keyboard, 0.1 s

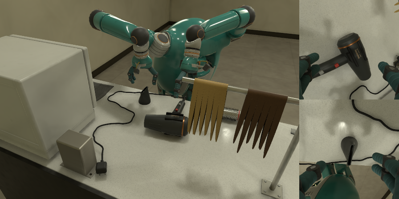R -32 494 912, 3 97 25, -97 -3 24, 83, tips 0 -51 146, 12 49 147, -12 49 147. L 137 471 755, -15 91 -40, -63 -40 -66, 106, tips 0 62 146, 12 -61 147, -12 -61 147. Camera 632, 0 55 84, 100 1 0

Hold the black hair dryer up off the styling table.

R> f5 w1 q2 l1 L> a4 f5 s3 k1 q1 x1
